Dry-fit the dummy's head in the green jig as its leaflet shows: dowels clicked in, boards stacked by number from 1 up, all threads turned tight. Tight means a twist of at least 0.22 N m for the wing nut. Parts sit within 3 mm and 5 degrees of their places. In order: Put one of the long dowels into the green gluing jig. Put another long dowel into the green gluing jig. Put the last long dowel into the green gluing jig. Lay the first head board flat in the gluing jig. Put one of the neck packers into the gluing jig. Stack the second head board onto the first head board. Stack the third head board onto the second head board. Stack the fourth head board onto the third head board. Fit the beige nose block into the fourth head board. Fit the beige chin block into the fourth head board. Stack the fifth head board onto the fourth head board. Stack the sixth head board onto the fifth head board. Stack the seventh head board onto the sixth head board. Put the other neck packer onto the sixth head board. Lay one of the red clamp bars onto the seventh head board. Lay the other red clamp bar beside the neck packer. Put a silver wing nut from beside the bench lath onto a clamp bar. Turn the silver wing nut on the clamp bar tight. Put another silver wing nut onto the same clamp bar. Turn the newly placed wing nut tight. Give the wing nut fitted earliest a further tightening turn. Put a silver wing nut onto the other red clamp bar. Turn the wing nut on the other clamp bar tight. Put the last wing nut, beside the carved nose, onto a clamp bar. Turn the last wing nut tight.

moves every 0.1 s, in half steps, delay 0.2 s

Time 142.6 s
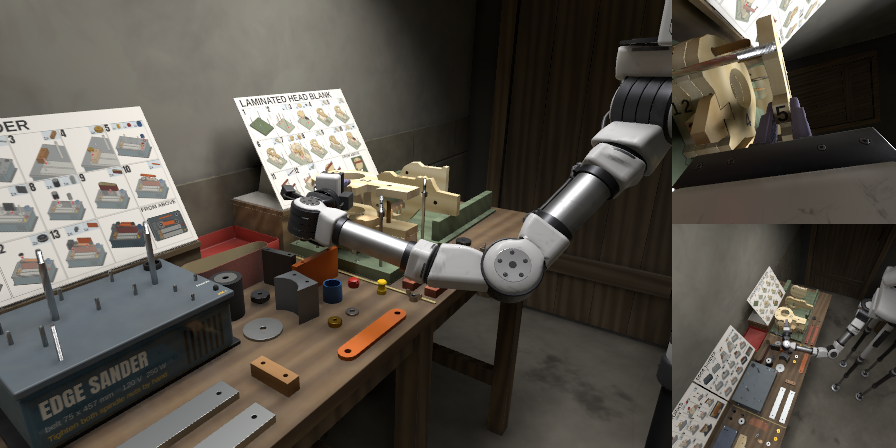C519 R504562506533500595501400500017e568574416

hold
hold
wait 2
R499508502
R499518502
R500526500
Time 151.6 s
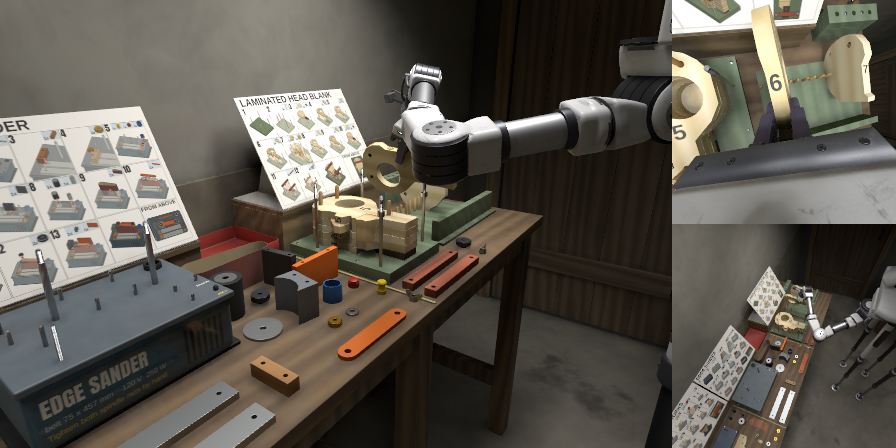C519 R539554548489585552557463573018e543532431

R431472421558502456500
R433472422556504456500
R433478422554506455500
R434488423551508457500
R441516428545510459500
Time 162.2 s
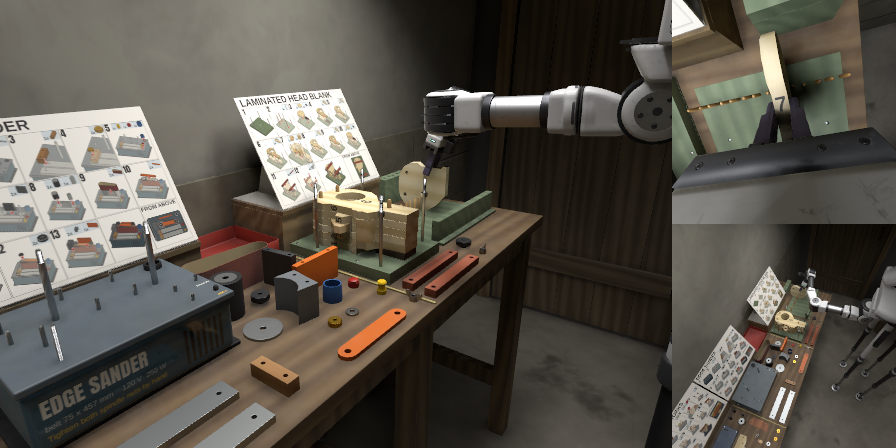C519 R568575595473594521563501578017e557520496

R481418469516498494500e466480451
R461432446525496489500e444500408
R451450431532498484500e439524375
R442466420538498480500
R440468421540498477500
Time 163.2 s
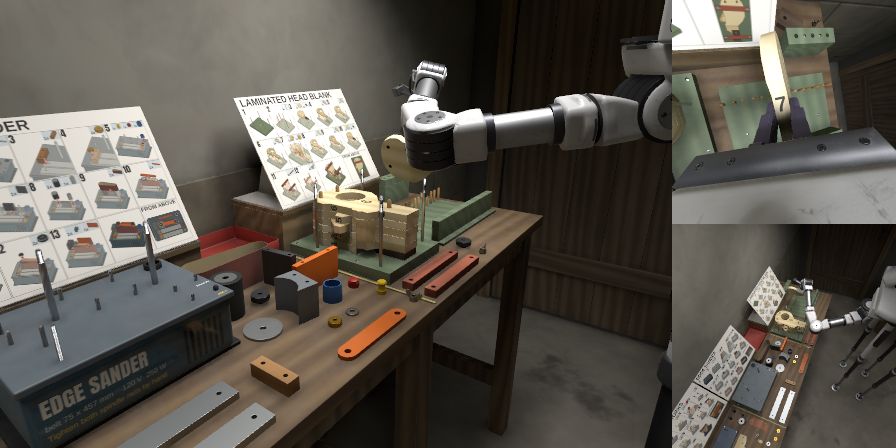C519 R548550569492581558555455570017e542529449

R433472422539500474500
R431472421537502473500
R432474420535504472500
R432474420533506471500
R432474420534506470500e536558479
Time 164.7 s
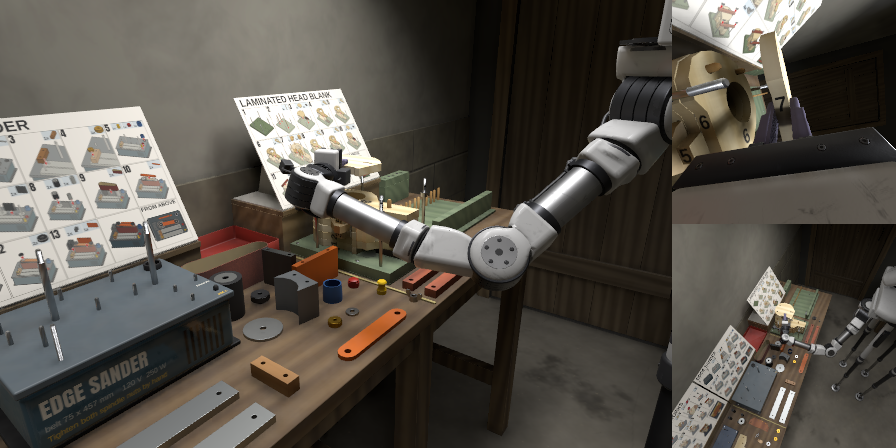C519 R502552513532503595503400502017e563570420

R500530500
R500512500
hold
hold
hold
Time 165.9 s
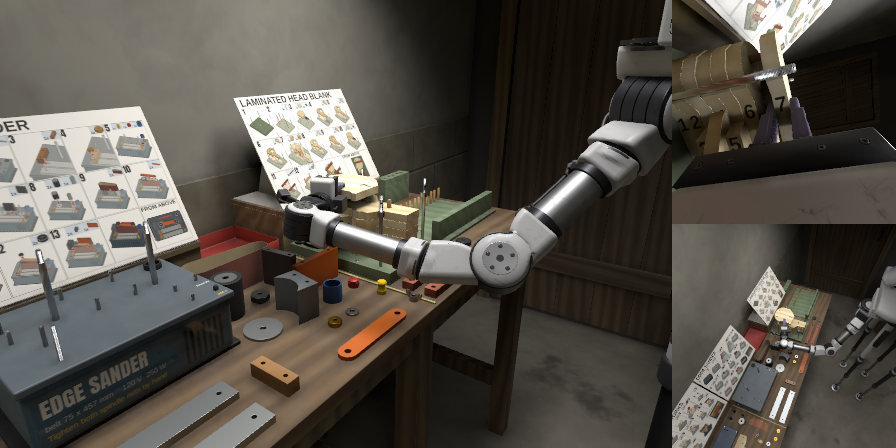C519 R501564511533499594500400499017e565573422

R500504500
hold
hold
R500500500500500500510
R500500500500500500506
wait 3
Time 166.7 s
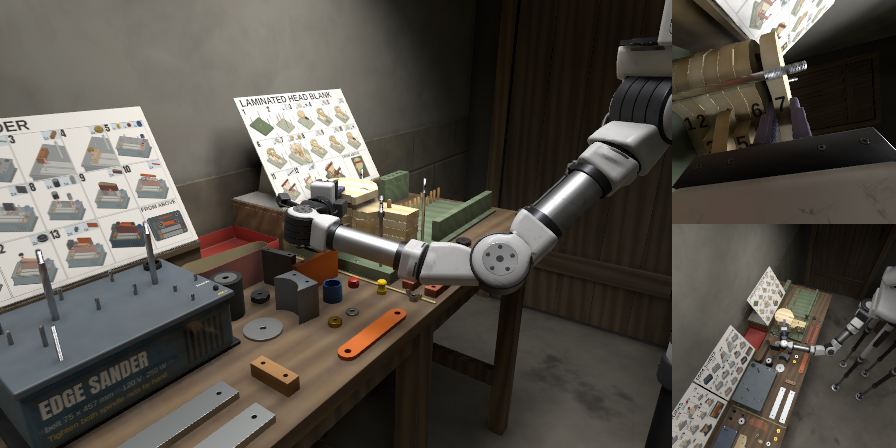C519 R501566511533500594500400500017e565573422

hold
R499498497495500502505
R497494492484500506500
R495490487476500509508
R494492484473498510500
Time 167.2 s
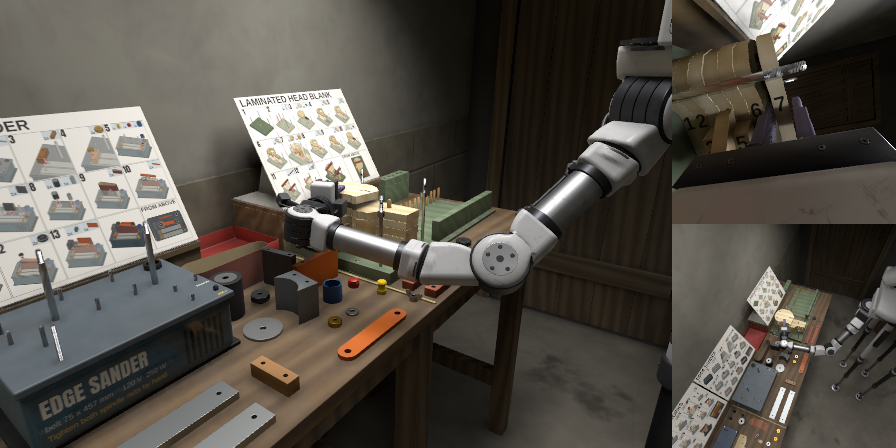C519 R501566511533501594501400501024e565573422

R495498482479498508500
R494500480488500503500
R492500479
R493500481
R494500484
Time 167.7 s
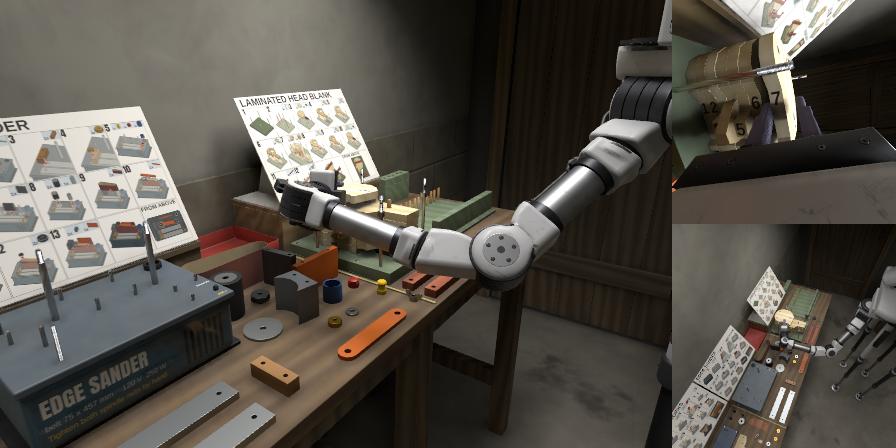C519 R499565507532520593507402519032e563568417

R495498487
hold
R501500503
R504500511
R505500513
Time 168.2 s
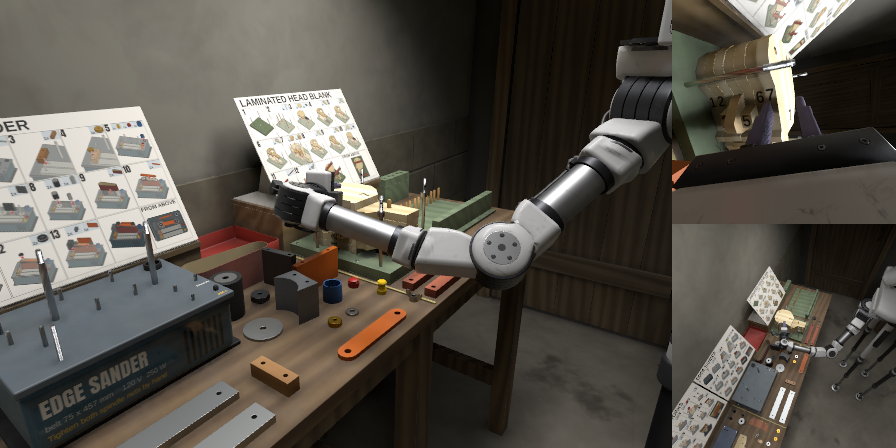C519 R498565504532520593507402519032e562567416

R502496505
R497488492
R494474484
R493460481
R495462487
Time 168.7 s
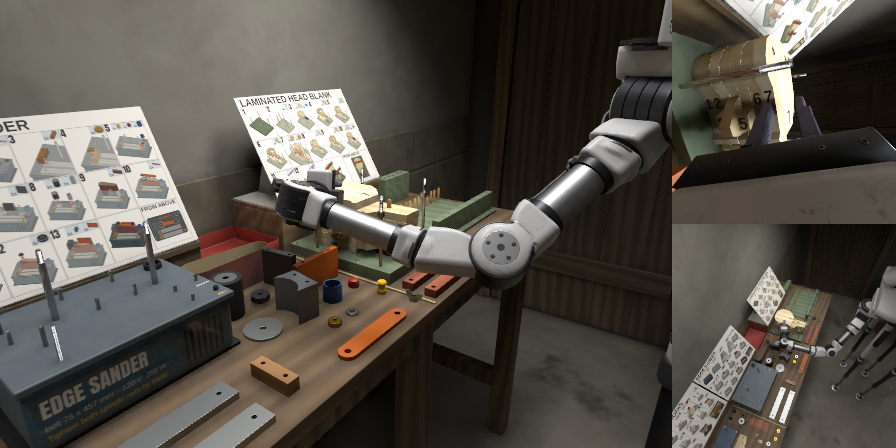C519 R499564505532520593506402519032e562567416

R497478492
hold
hold
R502476501500502504500
R506454505501504512514
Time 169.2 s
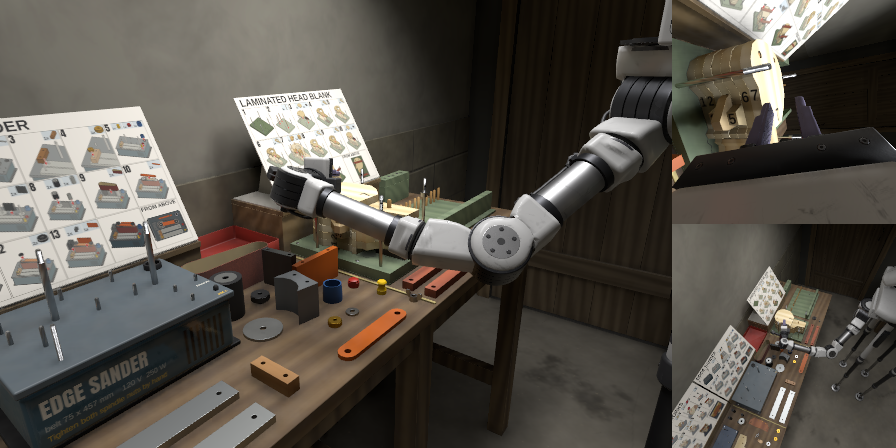C519 R497557502532520593507402519032e561564414

R520464518500510538500
R534496531500518562526
R541514539501526578500
R543518540502530580524
R546516539500536580500
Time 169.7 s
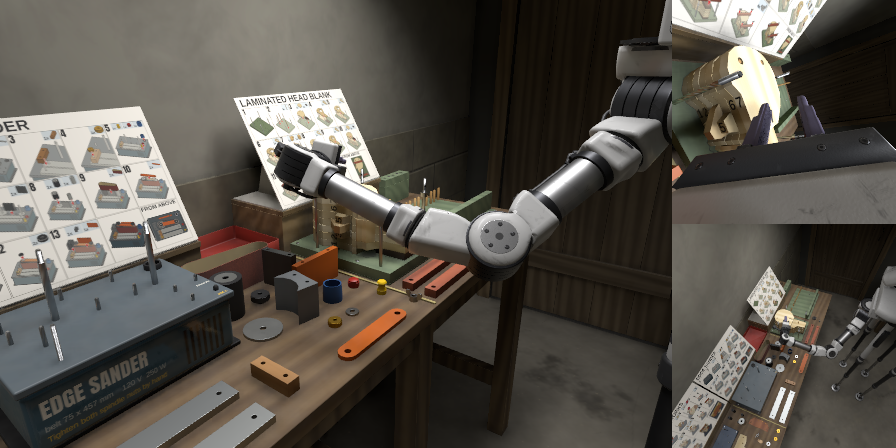C519 R501552505532528590531407518044e560562414

R546514539499540577511
R544512538499544577500
R544512538499544577509
R542512537500546575500
R541512539499548572503
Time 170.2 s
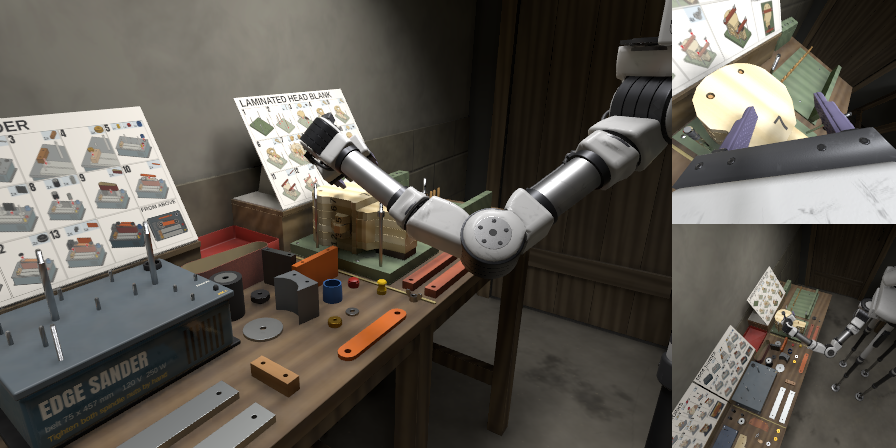C519 R512556516533551580586450497079e558561416

R541512539498552570500
R544512538496556565500
R543510536494560561500
R542510537493564558500
R542510537493566557500
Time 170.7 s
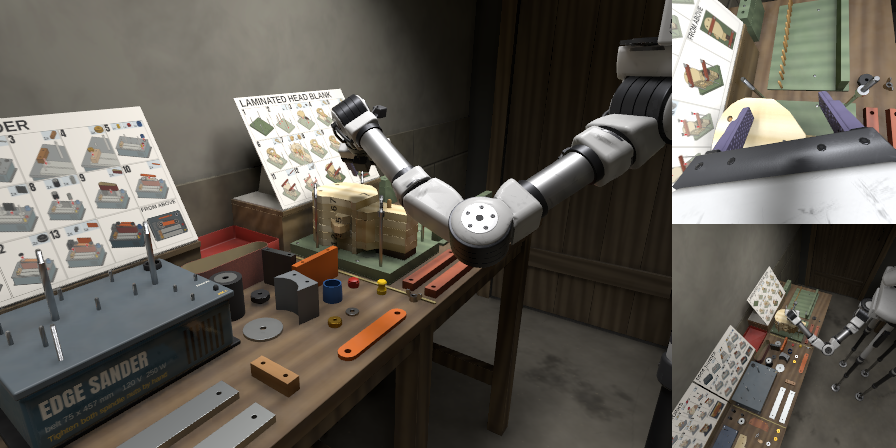C519 R523559525526570566589508456091e555557420

R543512536492568554500
R543514536492570551500e478468543
R542516537491572547500
R542522537490576540500
R543526536488578534500
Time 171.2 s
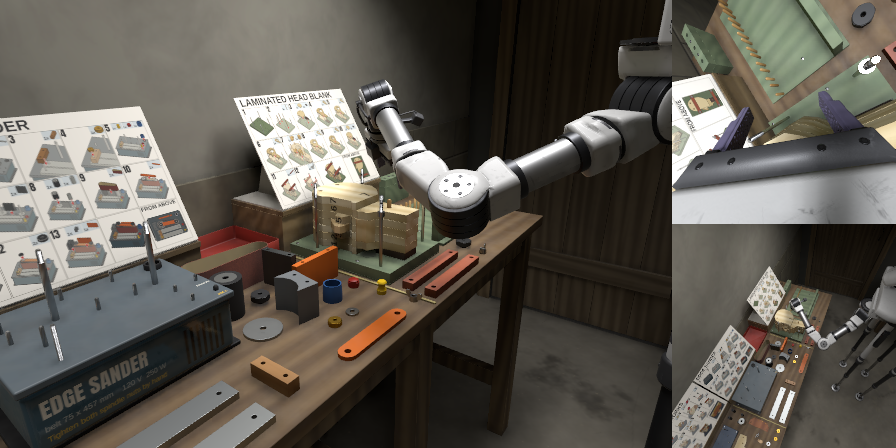C519 R534562535520586547538537415091e548548428

R544528534486580531500
R543528536485582528500
R541530535485582528500
R543530536485582526500e497472573
R541528535484582525500e501474578
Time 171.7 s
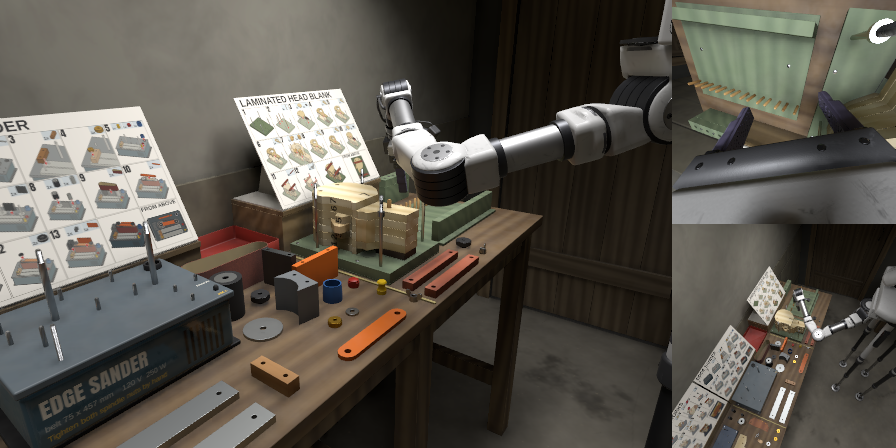C519 R545568544517596523463528411091e543539444

R539526536484578525500
R530522530487566523500
R523516522492550516500
R512508512496526509500
hold
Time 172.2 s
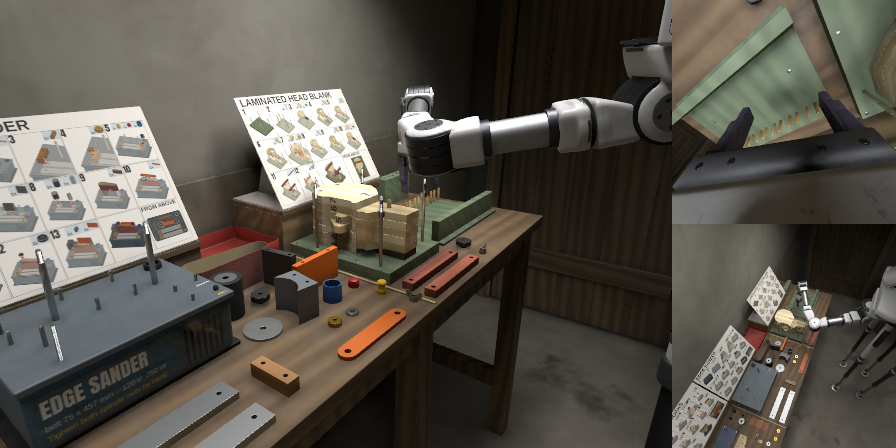C519 R555575553503600502411504454091e544531462

R500500500500500500500
hold
R500500500
B503496500
B509490500
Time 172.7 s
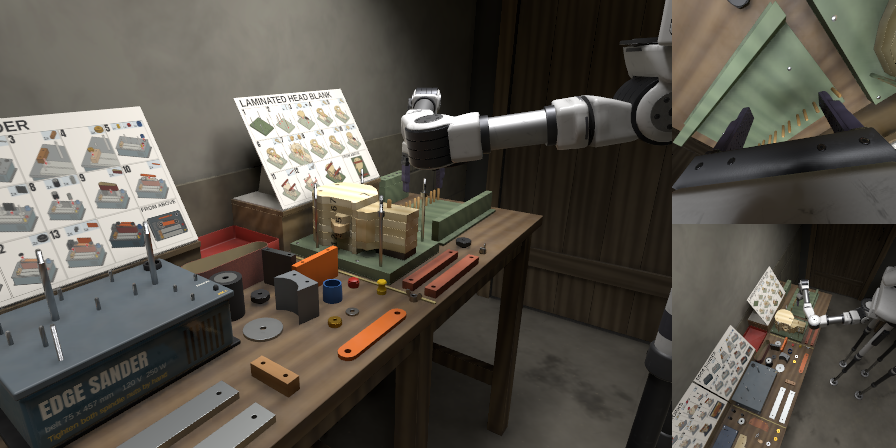C519 R556576554500600500406500465091e544530465

B516482500
B522475500
B528468500
B532463501
B535460501
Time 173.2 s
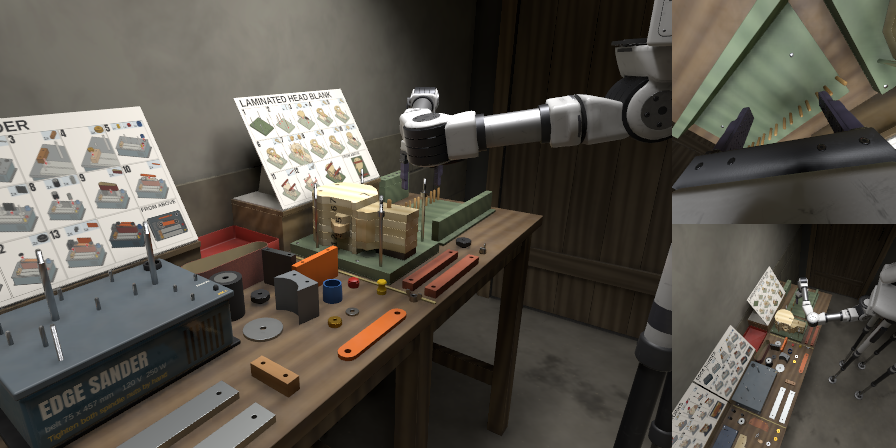C519 R556576562500600501406500465091e544530473

B536458500
B537458500
B536459500
B534461501
B530465500
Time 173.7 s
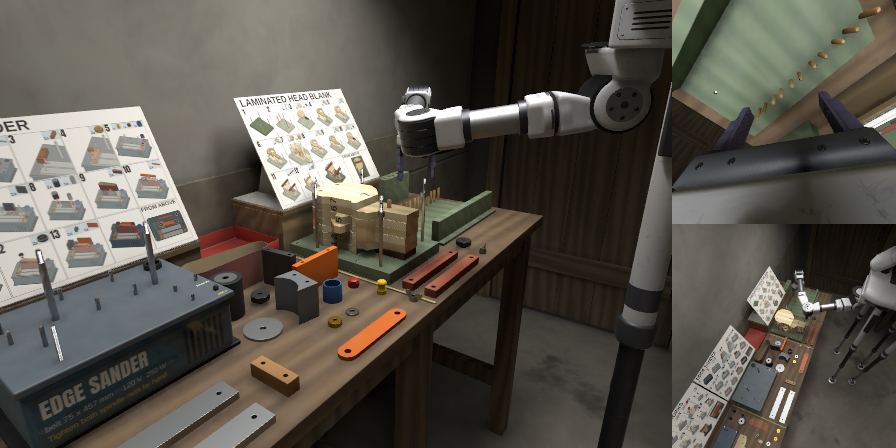C519 R557576589500600500406500465091e544530500

B526470500
B520477500
B514484501
B507492500
hold
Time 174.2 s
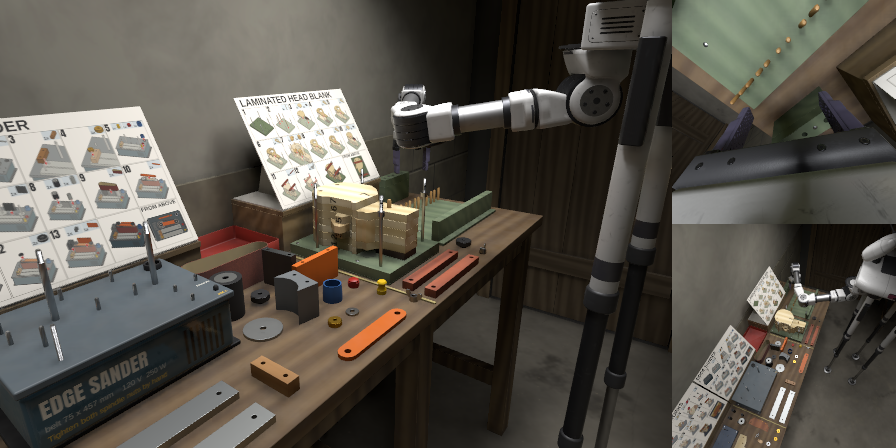C519 R557576612500600500406500465091e545530522

hold
hold
hold
hold
hold
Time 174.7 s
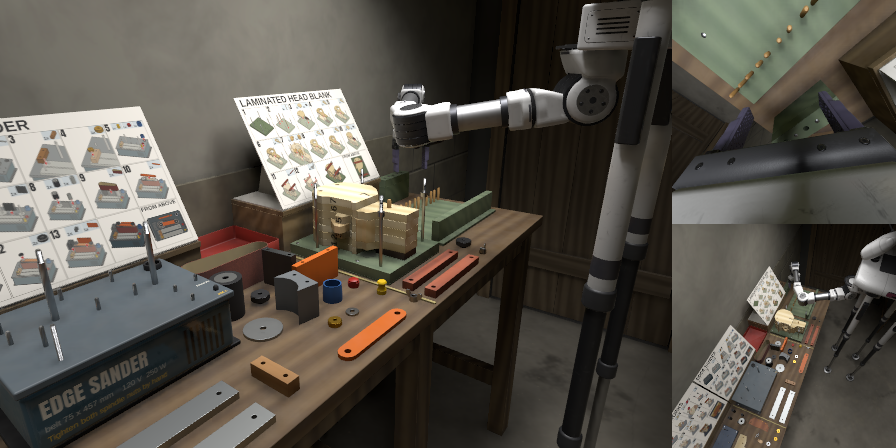C519 R557576614500600500407500465091e545530525

R500494500
R496472503e496474503
R489448508e494444504
R463446527504498502500e498442519
R435462549507498503500
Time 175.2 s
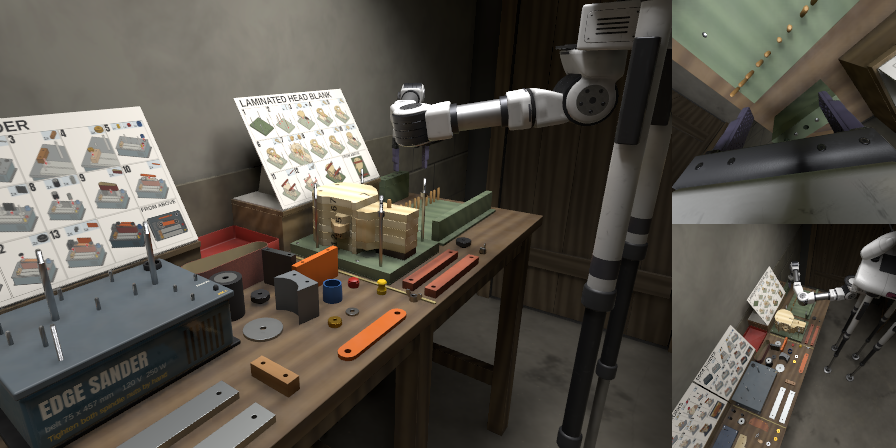C519 R557574614500600500406500465091e544528525

R415484564507498503500
R409500568509498504500
R416520562509498504500
R427538556507498503500
R446568543505498503500
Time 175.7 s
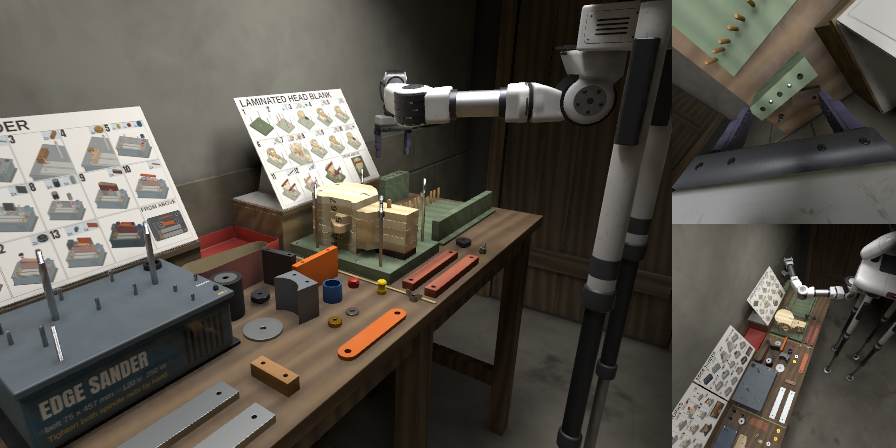C519 R541566626498600505407500463091e546519533

R464594534
R476604524
R482594520504500502500
R487578514
R494560508
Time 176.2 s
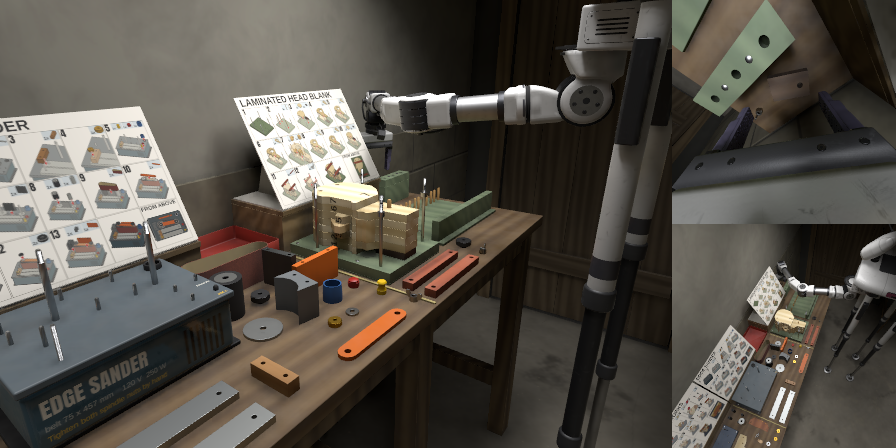C519 R528583637497600509408500462091e551525543

R498534504499500502500
hold
hold
hold
hold
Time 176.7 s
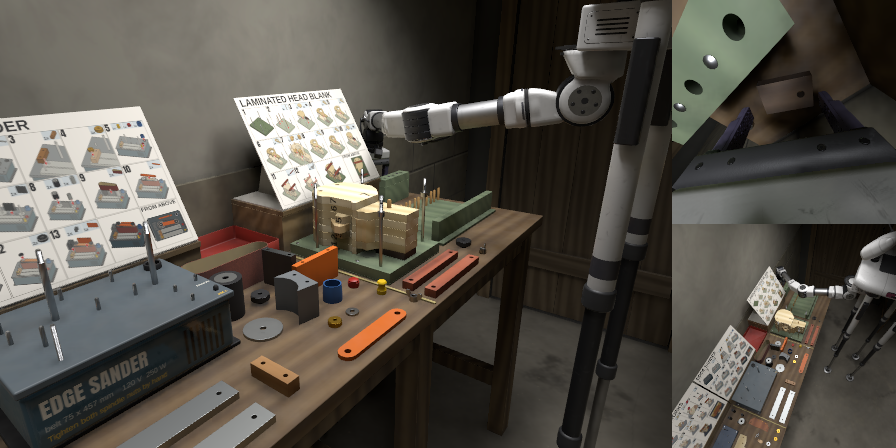C519 R526596639496599510408500462091e553531546

R500502500
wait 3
R496518498
R493536497501498498500
R495548497
R497542501
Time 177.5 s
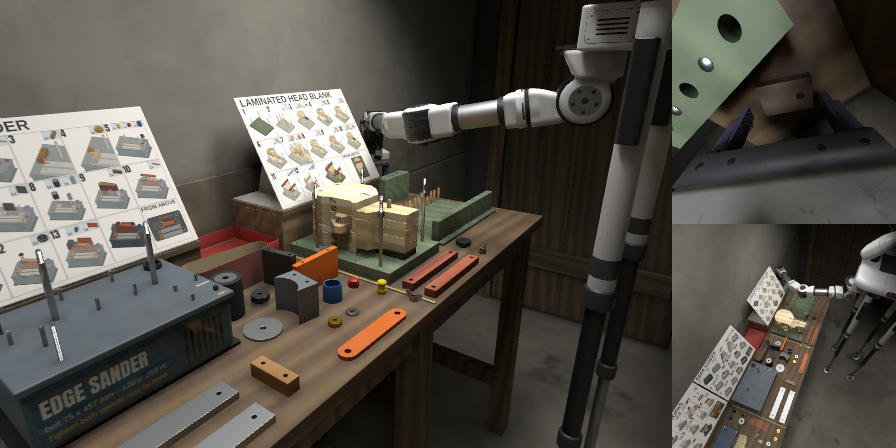C519 R526598638496599510408500462091e553531546

R499526502
hold
R498500499
R498498499500500500460
R498500499500500500460
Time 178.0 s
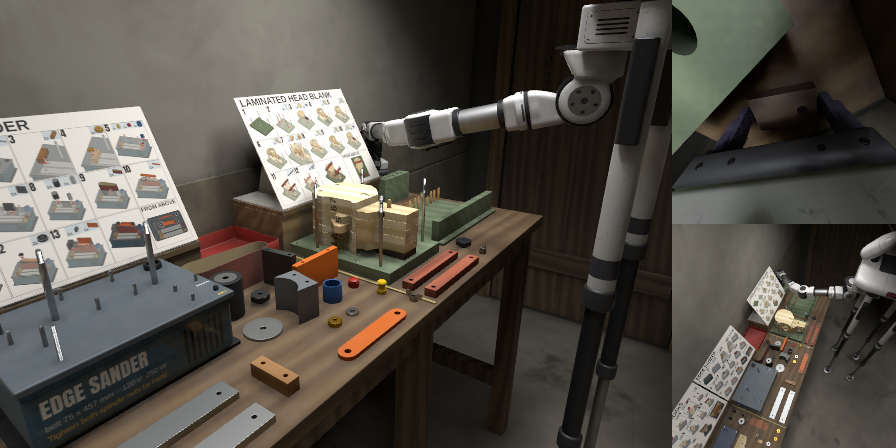C519 R525605639496599510408501461091e555535547

R500500500500500500460
R500500500500500500460
R500500500500500500490
R500500500500500500490
R500500500500500500490
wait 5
R500470500
R501438498e490478489
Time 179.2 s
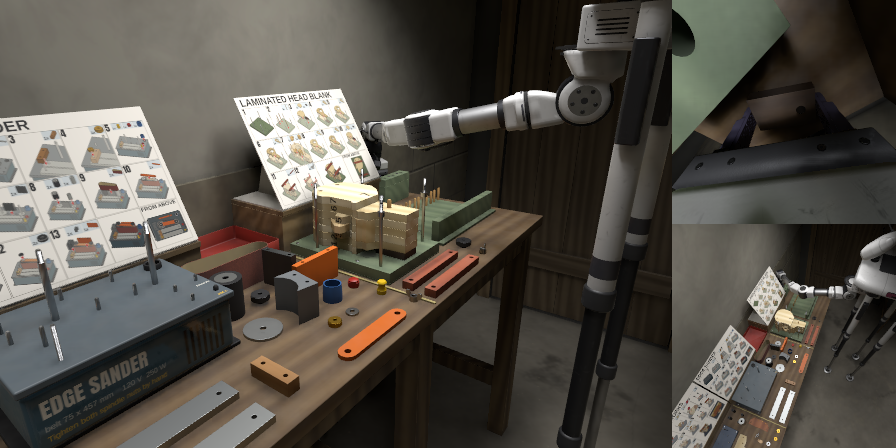C519 R525605639496599510408501461077e555535547

R502408496
R503398493
R508396488
R518408480
R540438466
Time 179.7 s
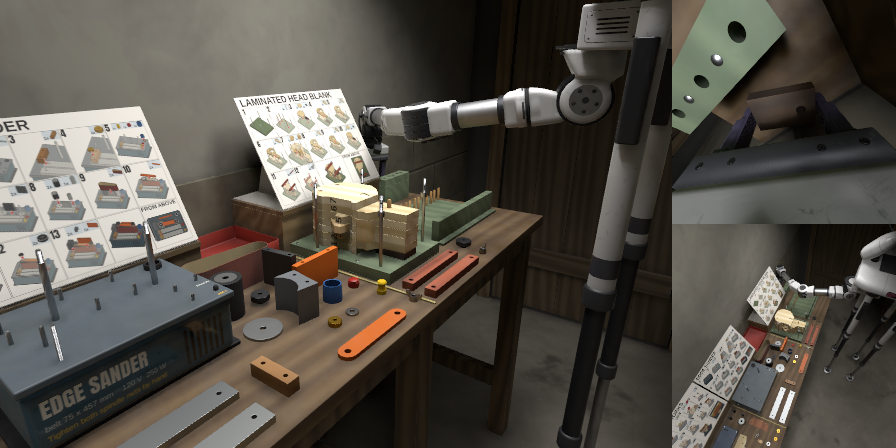C519 R525589638496599510408500461077e552528544

R563468450
R580492438
R586500434e480522429
R589504433
R585504436
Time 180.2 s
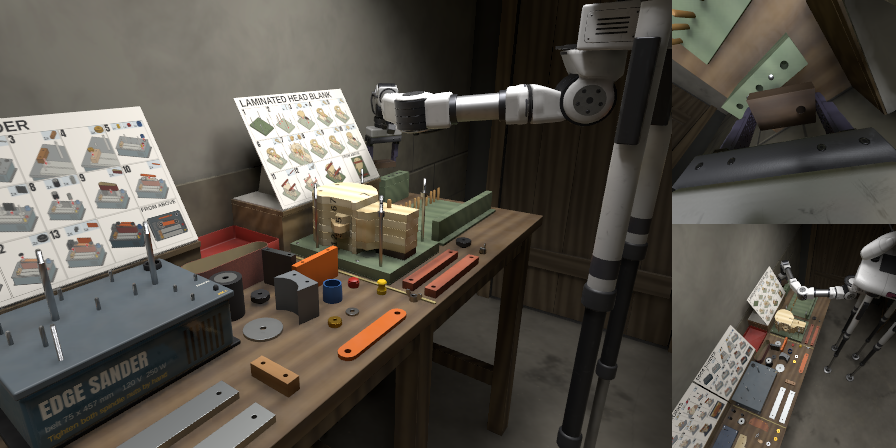C519 R537575628496599510408500461077e546523532

R569502448
R547496465
R524496482
hold
hold
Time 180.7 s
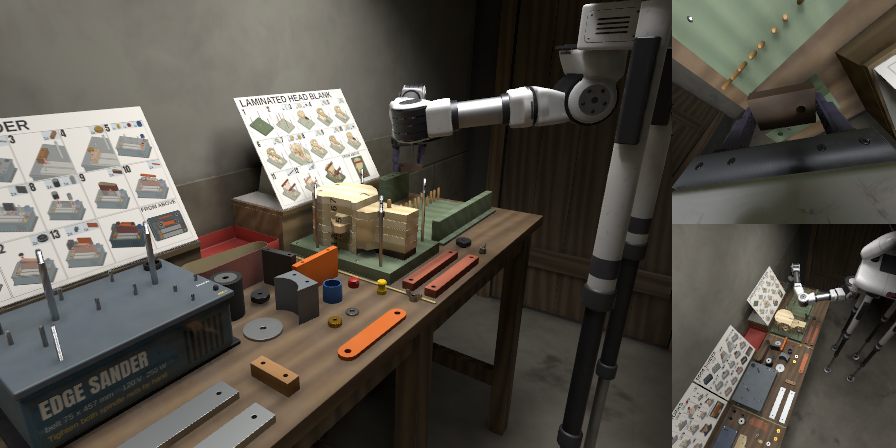C519 R555575614496599510408500461077e543526519

hold
B498502500
B494507500
B488514500
B481522500
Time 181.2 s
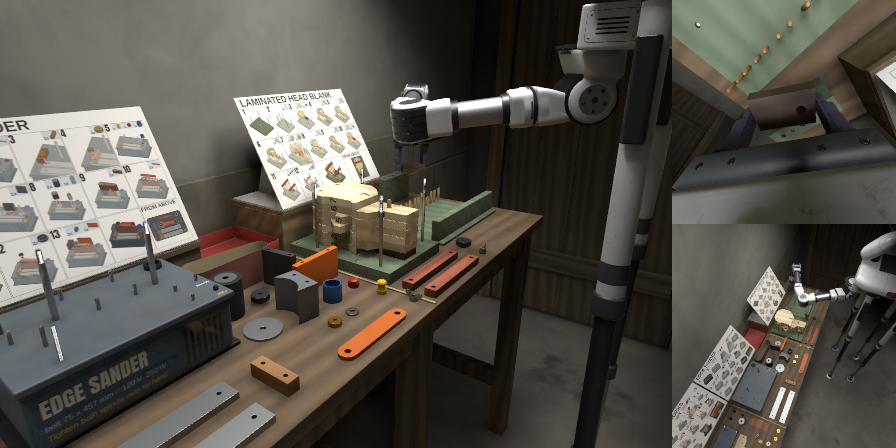C519 R556575613496599510408500461077e543526518

B475528500
B470534500
B466538500
B464541500
B463542500
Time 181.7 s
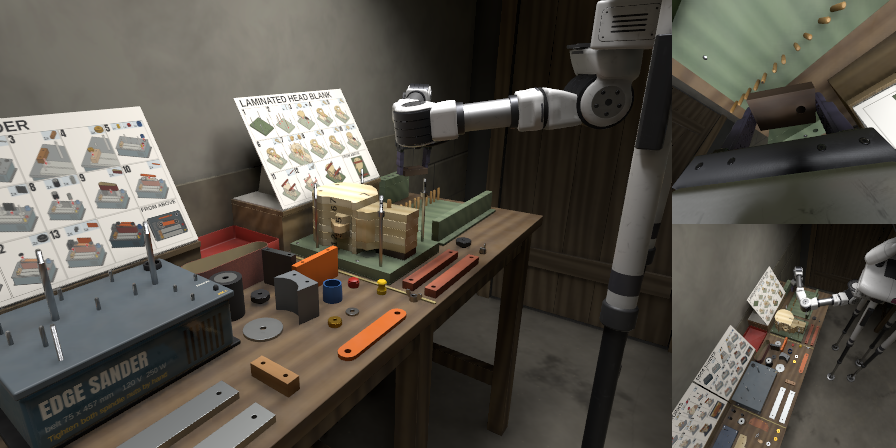C519 R556575598496599510408500461077e543526503

R500500500 B463542500
B464540500
B467537500
B471533500
B477527500
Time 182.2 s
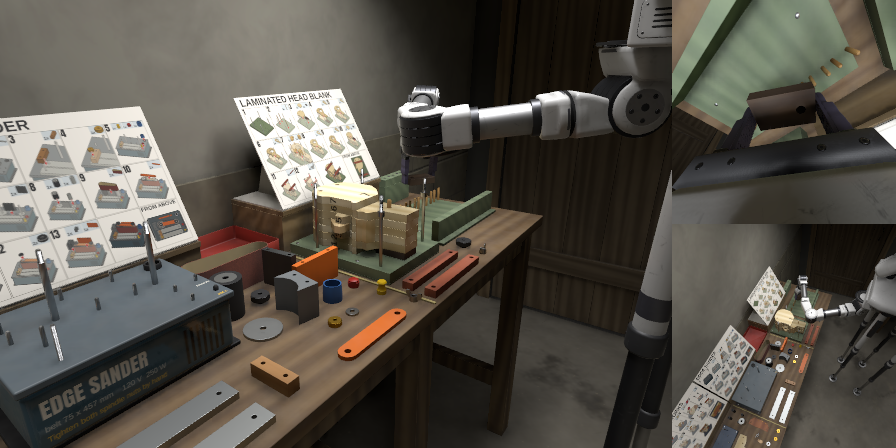C519 R556575570496599510408501461077e543526475

B482520500
B489513500
hold
hold
hold
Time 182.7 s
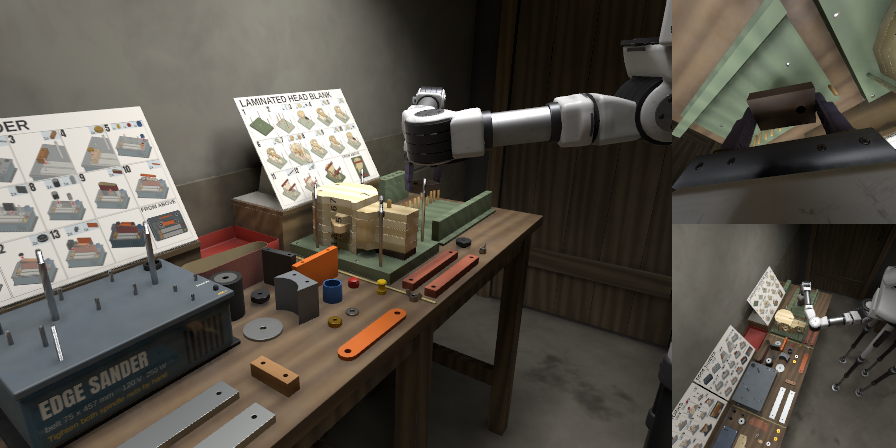C519 R556575553496599510408501461077e543526458

hold
hold
hold
hold
hold
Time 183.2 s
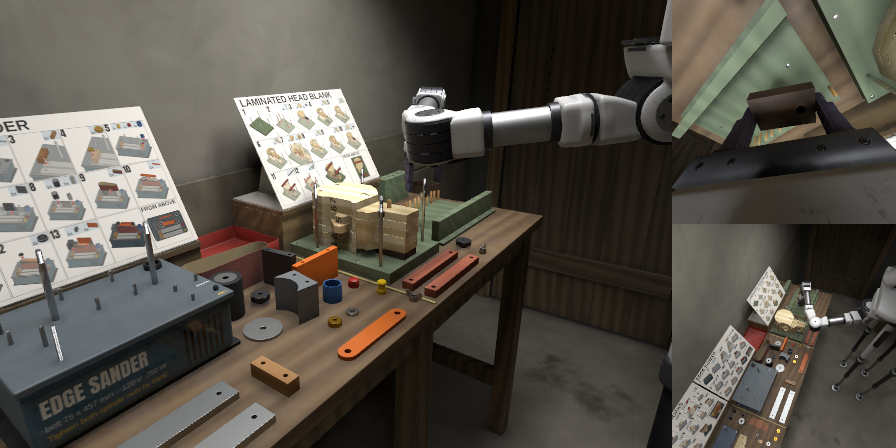C519 R556575553496599510408501461077e542526458

hold
R499472497500496500500
R498446495501488498500
R494440484500462496500
R490456473501434494500
R488466468502418492500
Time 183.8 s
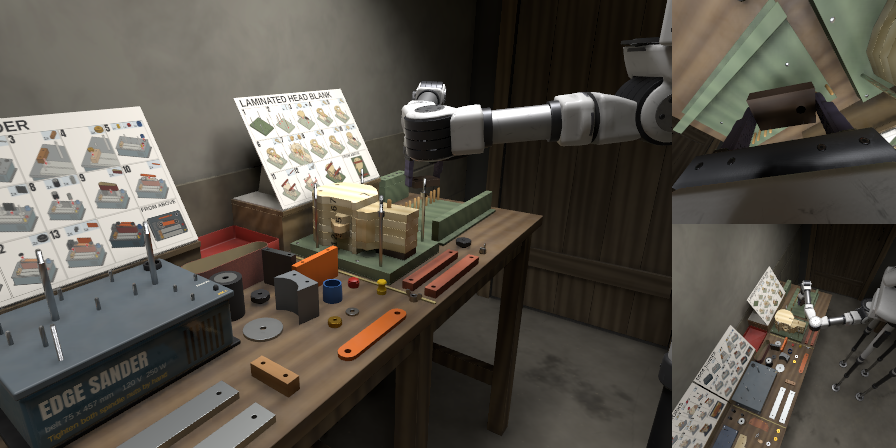C519 R556570552496599510409501458077e542524458

R489468466502414490500e497504470
R488468464501412489500
R488470464501412489500
R486470465501412489500e495460463
R488470464502412490500e495454458
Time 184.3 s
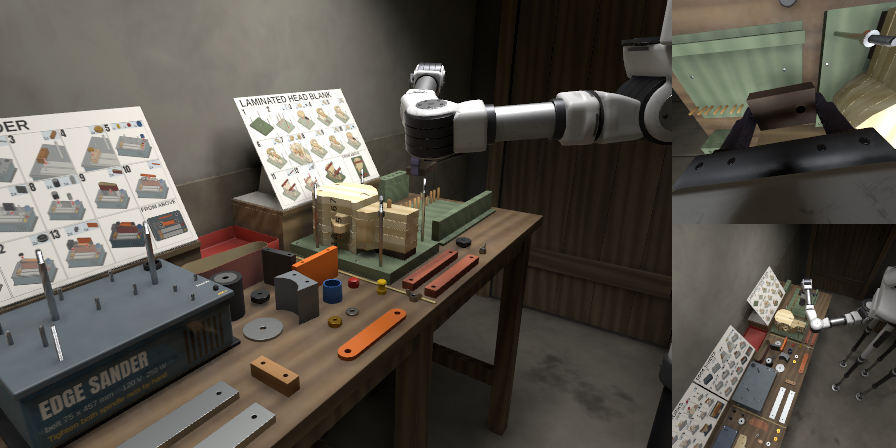C519 R553560544497600509456507411077e541522452

R488472464502412490500e498470462
R488478465501412489500e498492466
R487482467501412489500e501494470
R487492467500412491500e501500470
R487496467500412491500
